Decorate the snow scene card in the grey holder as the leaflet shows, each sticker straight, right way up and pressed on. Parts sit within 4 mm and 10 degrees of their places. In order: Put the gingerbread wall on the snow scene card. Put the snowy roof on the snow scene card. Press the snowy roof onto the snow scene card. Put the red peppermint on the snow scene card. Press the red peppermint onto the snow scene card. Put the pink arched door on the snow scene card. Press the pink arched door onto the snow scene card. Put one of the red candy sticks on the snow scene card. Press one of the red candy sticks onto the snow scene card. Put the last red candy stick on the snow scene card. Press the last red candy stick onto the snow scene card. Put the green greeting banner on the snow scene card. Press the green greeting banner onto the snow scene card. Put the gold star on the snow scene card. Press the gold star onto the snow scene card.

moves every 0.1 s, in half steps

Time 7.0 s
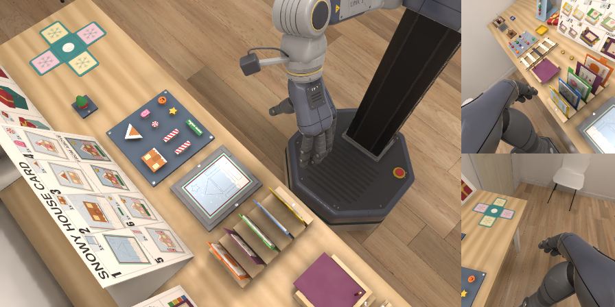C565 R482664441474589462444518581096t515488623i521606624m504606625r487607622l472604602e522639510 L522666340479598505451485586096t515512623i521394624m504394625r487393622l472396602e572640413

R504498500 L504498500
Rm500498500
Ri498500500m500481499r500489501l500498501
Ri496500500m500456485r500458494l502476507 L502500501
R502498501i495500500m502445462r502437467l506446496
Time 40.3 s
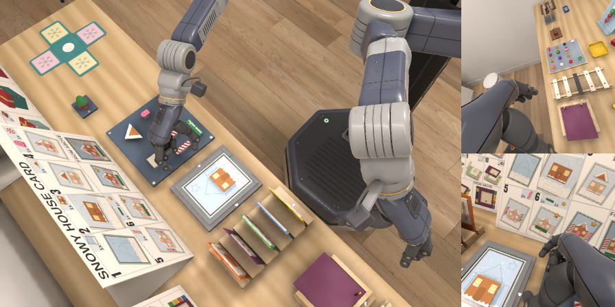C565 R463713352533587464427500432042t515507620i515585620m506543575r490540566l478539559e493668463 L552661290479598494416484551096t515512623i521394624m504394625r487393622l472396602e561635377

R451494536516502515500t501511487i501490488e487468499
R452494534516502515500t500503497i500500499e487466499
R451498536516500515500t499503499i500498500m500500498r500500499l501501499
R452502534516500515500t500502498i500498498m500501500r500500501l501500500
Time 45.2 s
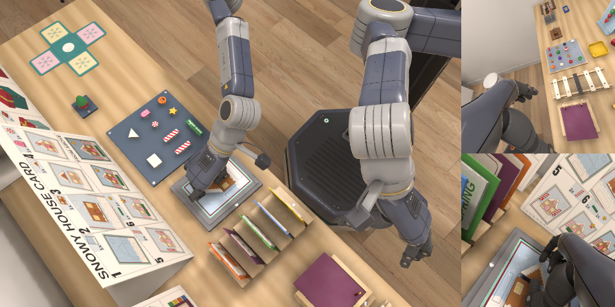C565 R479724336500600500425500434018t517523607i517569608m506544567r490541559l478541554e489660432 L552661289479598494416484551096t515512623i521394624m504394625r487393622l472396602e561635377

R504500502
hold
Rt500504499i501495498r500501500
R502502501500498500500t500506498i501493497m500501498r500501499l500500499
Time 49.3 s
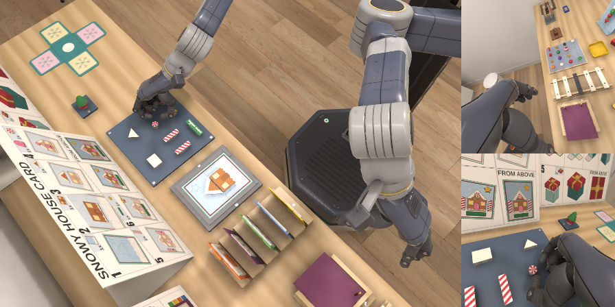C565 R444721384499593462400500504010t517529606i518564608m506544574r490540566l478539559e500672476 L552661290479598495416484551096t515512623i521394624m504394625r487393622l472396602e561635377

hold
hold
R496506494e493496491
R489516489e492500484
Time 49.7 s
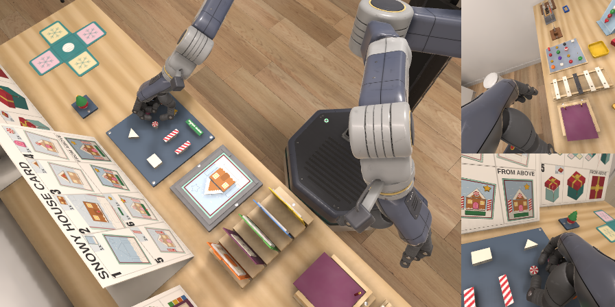C565 R443722383498593463400500505010t517529606i518564608m506544574r490540566l478539559e499672476 L552661290479598494416484551096t515512623i521394624m504394625r487393622l472396602e561635377

R491518490e495506485
R498516495499500502500e499506491
R503510499e502504496
R504504500e502504496
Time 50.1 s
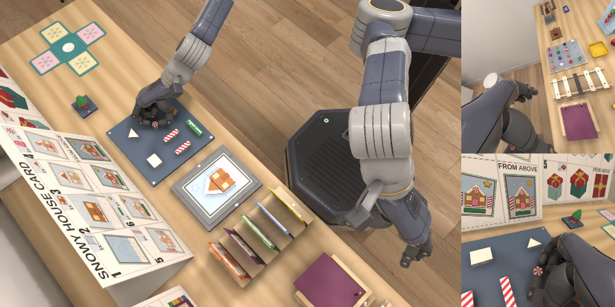C565 R442725382498593462400500505010t517529606i518564608m506544574r490540566l478539559e499673474 L552661289479598494416484551096t515512623i521394624m504394625r487393622l472396602e561635377

hold
R502500501
Rt500504500i500496500
Rt500505500i500495500
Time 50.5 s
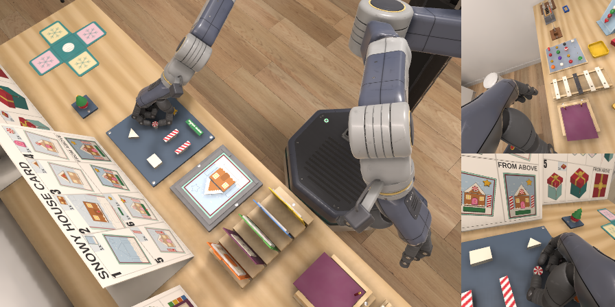C565 R442726382498593462400500505007t517531606i518563608m506544574r490540566l478539559e499673474 L552661289479598495416484551096t515512623i521394624m504394625r487393622l472396602e561635377

hold
Ri500495500
Rt500497500i500495500
Rt500499499i500498499
R503498499t501501499i501498498m500500497r500500497l501501498
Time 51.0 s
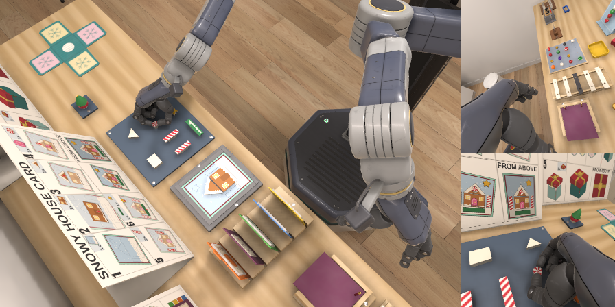C565 R442726382498593462400500505005t517531606i518559608m506544574r490540566l478539559e499673474 L552661290479598494416484551096t515512623i521394624m504394625r487393622l472396602e561635377

R504492500
R505486498t500503499i500497499m500500497r500500497l501500497
R511484489i500497499m500500497r500500497l500500498
R522482477m500500497l500500498
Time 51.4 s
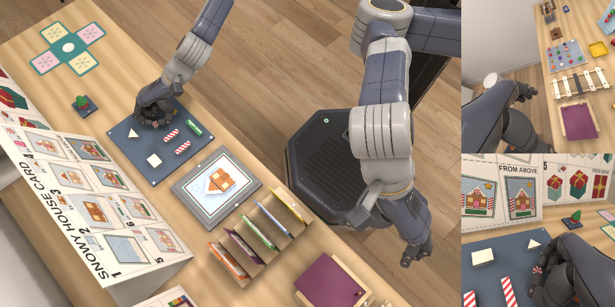C565 R443724381498593463400500505004t518533606i518559608m506544570r490540562l479539556e499673473 L552661290479598494416484551096t515512623i521394624m504394625r487393622l472396602e561635377

R540482456t500501499r500501498
R556482436l500501499e482502454
R564486427e480500442
R564488427e482502437
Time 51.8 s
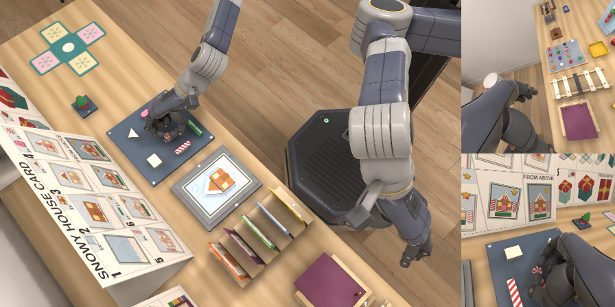C565 R452721371498593462400500505004t518533606i518559608m506544568r490541561l479540555e496673465 L552661290479598494416484551096t515512623i521394624m504394625r487393622l472396602e561635377

R564492427e487506432
R563496429e490506429
R563498429e494506424
R563502430e499506424
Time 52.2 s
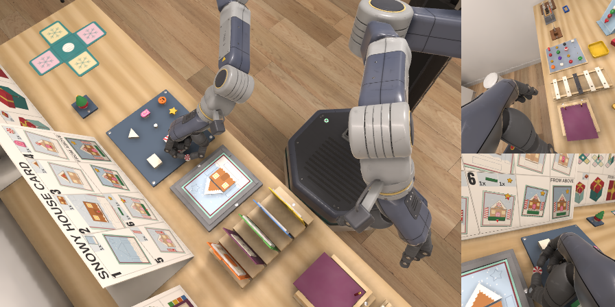C565 R465720355498593463400500505004t518533606i518559608m506544568r490541561l478540555e494675449 L552661289479598494416484551096t515512623i521394624m504394625r487393622l472396602e561635377

R559506433e504506426
R553506439e506504431
R543508453e507504445
R531510465e508504460
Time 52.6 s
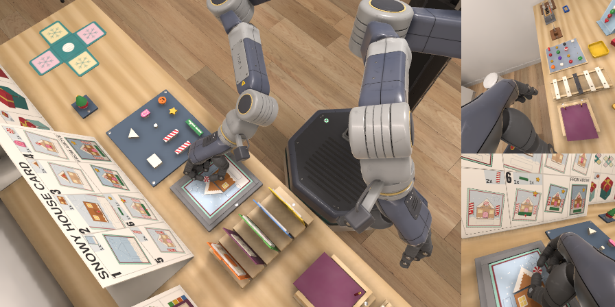C565 R478721340498593463400499505004t518533606i518559608m506544568r490541561l478540555e495676435 L552661289479598494416484551096t515512623i521394624m504394625r487393622l472396602e561635377

R518508482
hold
hold
hold
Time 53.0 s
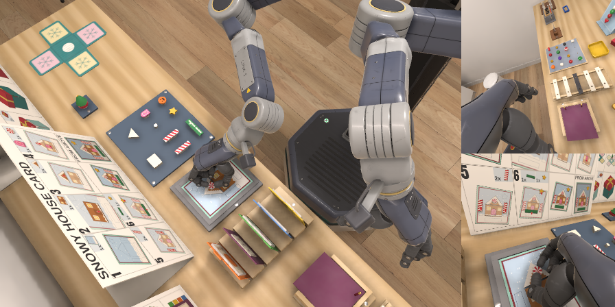C565 R480723337498593463400500505004t518533606i518559608m506544568r490541561l478540555e495676433 L552661289479598494416484551096t515512623i521394624m504394625r487393622l472396602e561635377

R502504501500494500500
R501510503500490500500t499502499
R501512503500492500500m500500499r500500499
R502508501t499501499
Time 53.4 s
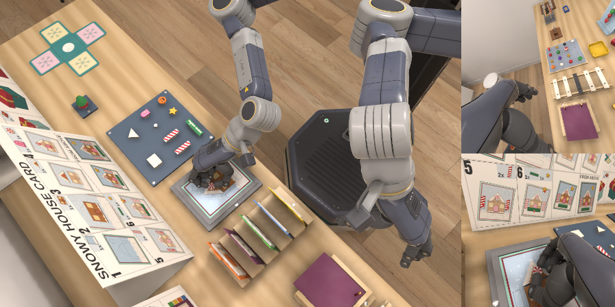C565 R480725338500593463400500500004t517533606i518559608m506544568r490541560l478540555e496677435 L552661289479598495416484551096t515512623i521394624m504394625r487393622l472396602e561635377

R502504501t500500499i500499500m500500499r500501500
Rt501499500i500501500m500500501r500500501
Rt501497500i500502500
Ri500503500
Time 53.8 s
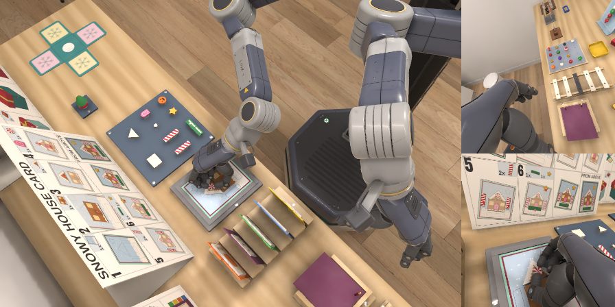C565 R480725338500593463400500500005t518532606i518560608m506544568r490541561l478540555e496677435 L552661289479598495416484551096t515512623i521394624m504394625r487393622l472396602e561635377

Rt500499500i500504500m500500502r500500501l500500501
R503496499m500500504r500500502l500499503
R503486499m500500504l501498503
R500476500m500500504r500500502l501499503
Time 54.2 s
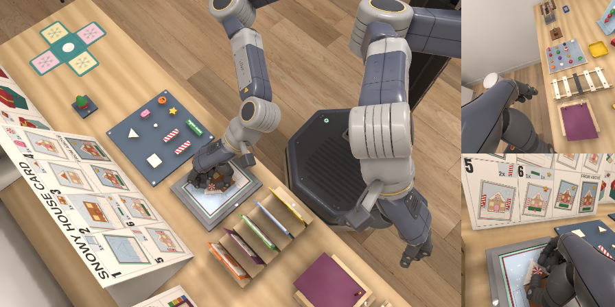C565 R480724337500593463400500500008t518530606i518564608m506544572r490541563l478539557e496677435 L552661289479598495416484551096t515512623i521394624m504394625r487393622l472396602e561635377

R493482497r500500502l500500502
R486496497r500500502
R491506496l500500501
R498510499r500499501
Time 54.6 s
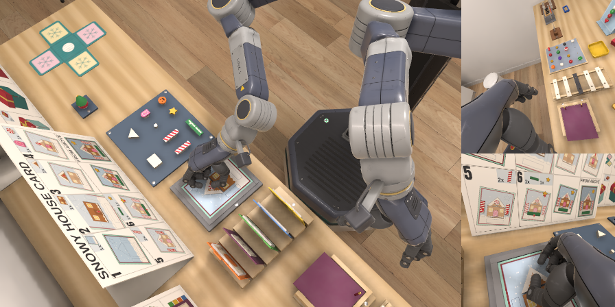C565 R478723337500593463400500500008t518531606i518564608m506544574r490541565l478539559e495676434 L552661289479598494416484551096t515512623i521394624m504394625r487393622l472396602e561635377

R502512501r500499501e501500498
R504512502e501498498
hold
hold
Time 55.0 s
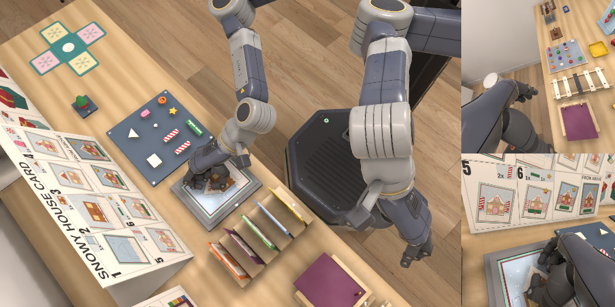C565 R478725337500593462400500500007t518531606i518564608m506544574r490540566l479539560e495676434 L552661290479598494416484551096t515512623i521394624m504394625r487393622l472396602e561635377

Rt499499501
hold
hold
R502496501t498498501
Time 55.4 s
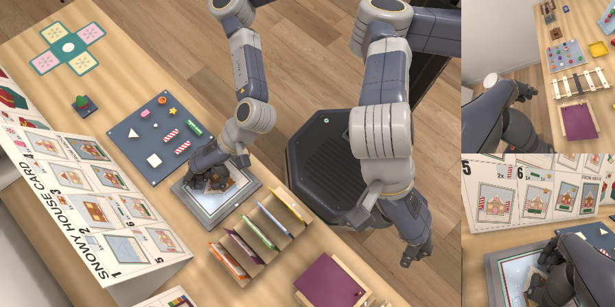C565 R478725337500593462400500500007t518531606i518564608m506544574r490540566l479539560e495676434 L552661289479598495416484551096t515512623i521394624m504394625r487393622l472396602e561635377

R502490501
R503482499
R501476503500502500500t500499500
R491472518500514500500t501500500i499501500
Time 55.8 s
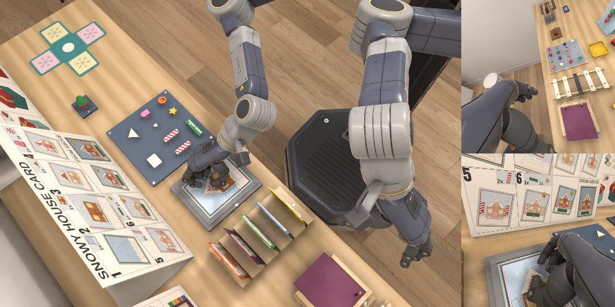C565 R477721337499593463400500502009t517529607i518564608m506544574r490540566l479539560e495675434 L552661289479598495416484551096t515512623i521394624m504394625r487393622l472396602e561635377

R476470538500528500500
R460472561500532500500e492494525
R447476578500532500500e492494542
R439482586500534500500e495498545
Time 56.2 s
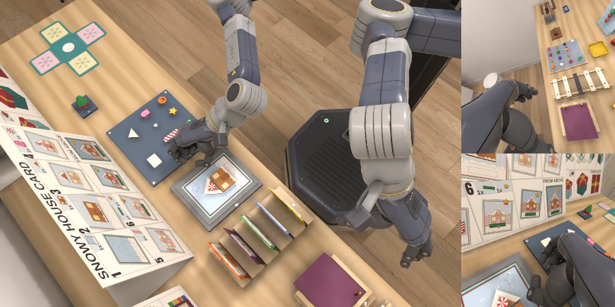C565 R467716351490593464403500526010t517530607i517565608m506544574r490540566l479539560e494674440 L552661289479598495416484551096t515512623i521394624m504394625r487393622l472396602e561635377

R439488586500534500500e500500543
R442494584502534501500e501502541
R442498584502534501500e503502540
R442502584500532500500e504502538
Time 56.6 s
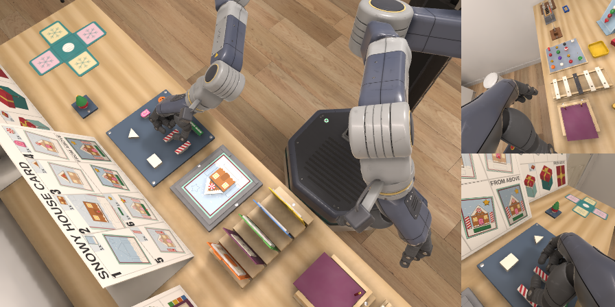C565 R453715370482593467413500550010t517530607i517565608m506544574r490540566l479539560e494675450 L552661289479598495416484551096t515512623i521394624m504394625r487393622l472396602e561635377

R443506583500532500500e505502535
R447512578502534501500e505506524
R452514569502534501500e505506515
R462518556500528500500e505506509
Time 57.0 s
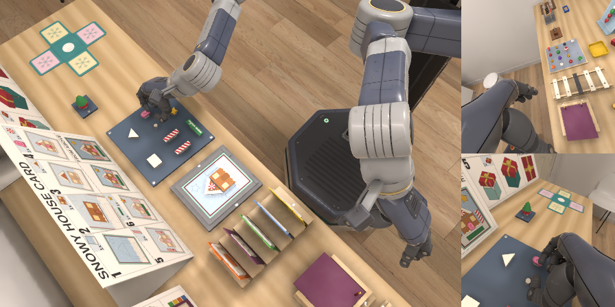C565 R441718387474593473428500569010t517530607i517565608m506544574r490540566l479539560e495676456 L552661290479598494416484551096t515512623i521394624m504394625r487393622l472396602e561635377

R473520541500520500500e505506504
R487512521502512501500
hold
R503498499499500502500
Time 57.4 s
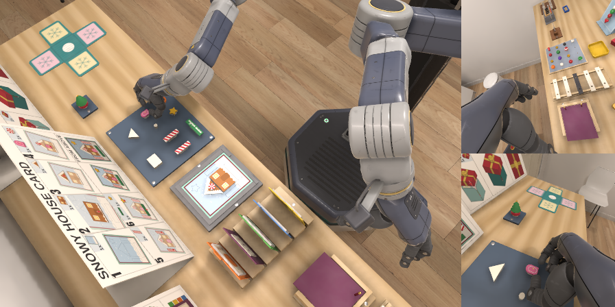C565 R438720391473593475433500575010t517530607i517565608m506544574r490540566l479539560e496677457 L552661290479598494416484551096t515512623i521394624m504394625r487393622l472396602e561635377

hold
hold
R493508501
R484518502
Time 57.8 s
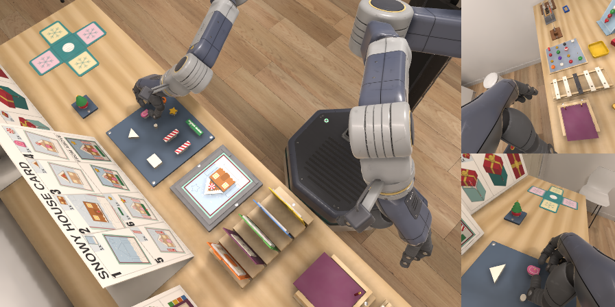C565 R437721391472593475433500574010t517530607i517565608m506544574r490540566l479539560e496677457 L552661290479598494416484551096t515512623i521394624m504394625r487393622l472396602e561635377

R489520500
R498516499
R502510501
R502504501
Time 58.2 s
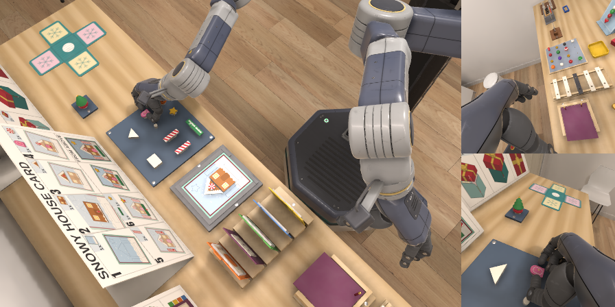C565 R435725391472593475433500574010t517530607i517565608m506544574r490540566l479539560e497678456 L552661289479598495416484551096t515512623i521394624m504394625r487393622l472396602e561635377

hold
hold
Rt500504500i501495500
Rt500505500i501494500
hold
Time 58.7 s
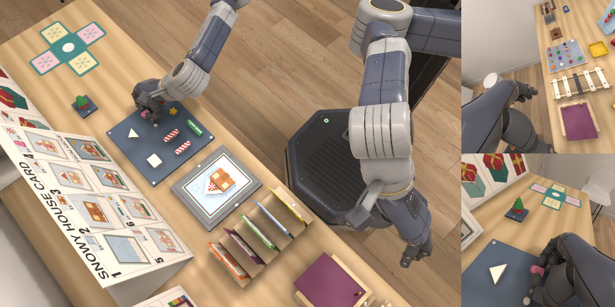C565 R435726391472593475433500574005t517532607i518561608m506544574r490540566l479539560e497678456 L552661289479598494416484551096t515512623i521394624m504394625r487393622l472396602e561635377

Ri500494500
Rt500498499i500498499
Rt501500498i501496497m500500498r500500498l500500499
Rm500500497r500500497l501500497
R504492500t500503499i500496499m500500497
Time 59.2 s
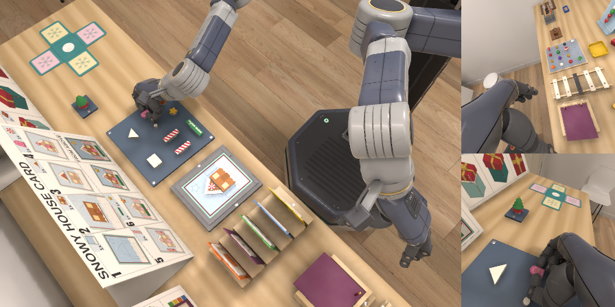C565 R435726391472593475433500574004t518532606i519559608m506544572r490540564l479539558e497678456 L552661290479598494416484551096t515512623i521394624m504394625r487393622l472396602e561635377

R505486498i500497499m500500497r500500497l501500497
R512484492m500500497r500500497l500500498
R525484480i501496498m500500497l500501498e493492484
R548484461e492494471
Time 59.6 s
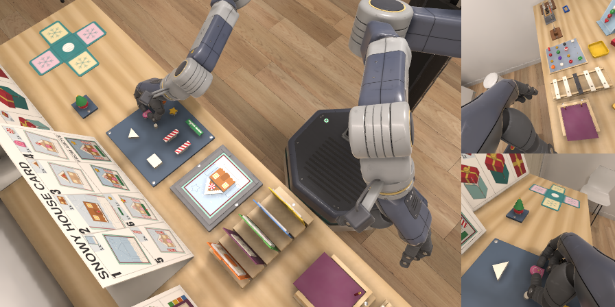C565 R438723389472593475433500574004t518532607i518559608m507544569r491540561l479539555e496678455 L552661290479598494416484551096t515512623i521394624m504394625r487393622l472396602e561635377

R566482445m500500498r499501499l500501499e494500457
R575486438e498504447
R576488436e500504442
R576492436t500503498r500501499l500500499e504504437
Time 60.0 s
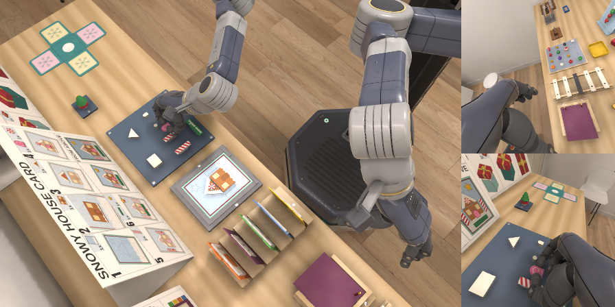C565 R453720376472593475433500574004t518532607i518559608m507544567r490541560l479540554e495678445 L552661289479598494416484551096t515512623i521394624m504394625r487393622l472396602e561635377

R575494438e507504436
R574496439e510504433
R577498438e515504431
R575500438e519502428
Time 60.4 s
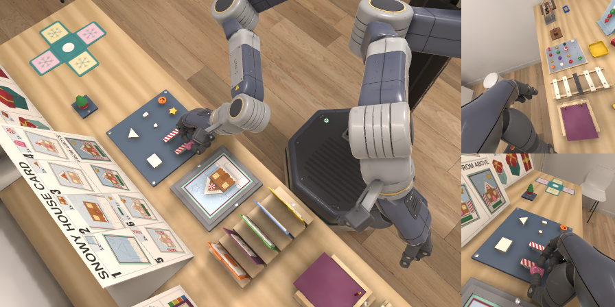C565 R469720362472593475433500574004t518532607i518559608m507544567r490541559l478540553e498679431 L552661290479598494416484551096t515512623i521394624m504394625r487393622l472396602e561635377

R575502438e522502429
R571506442e525502433
R563508450e527500440
R551510460
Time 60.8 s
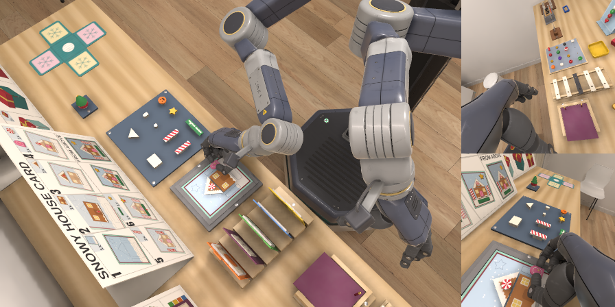C565 R484721349472593475433500575004t518532607i518559608m507544567r490541559l478540553e503679417 L552661289479598494416484551096t515512623i521394624m504394625r487393622l472396602e561635377

R538510470
R519506484
R506500496
hold
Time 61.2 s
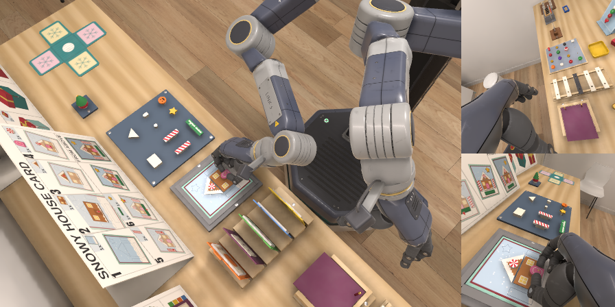C565 R489723345472593475433500575004t518532607i518559608m507544567r490541559l478540553e506680412 L552661289479598495416484551096t515512623i521394624m504394625r487393622l472396602e561635377

hold
hold
R502506501500498500500t500504497
R501512503500496500500t500506497i501494497m500501498r500501499l500501499
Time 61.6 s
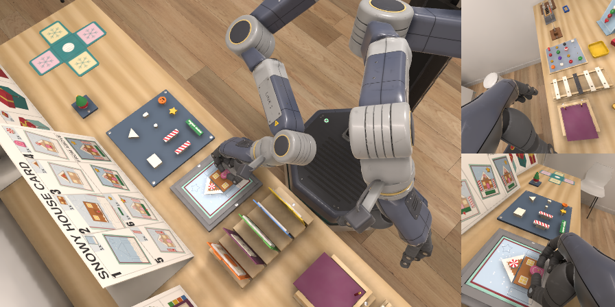C565 R489723345472593475433500574004t518532607i518559608m507544567r490541559l478540553e506680412 L552661289479598495416484551096t515512623i521394624m504394625r487393622l472396602e561635377

R499512502i501493497r500501498
R502510501t500504497i501495497m500500498
Rt500501499i500498499m500499501r500499500l500499500
R502500501t500499500i500501500m500499502r500499501l500499501
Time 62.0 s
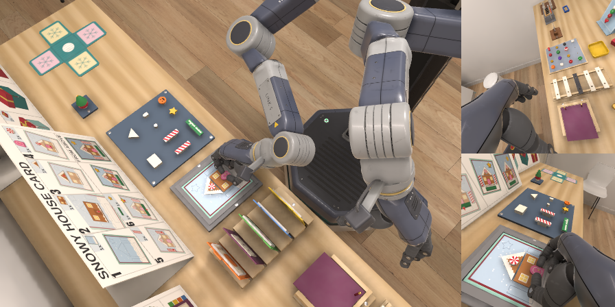C565 R489725345473593474432500573004t518533607i518559609m507544565r490542557l478541552e506681413 L552661289479598495416484551096t515512623i521394624m504394625r487393622l472396602e561635377

Rt500497501i500502500
Rt500496501i500504500r500500501
Rt500498500i499505500m500500503r500500502l501500502
Ri499503499m500500505r500498503l501499504
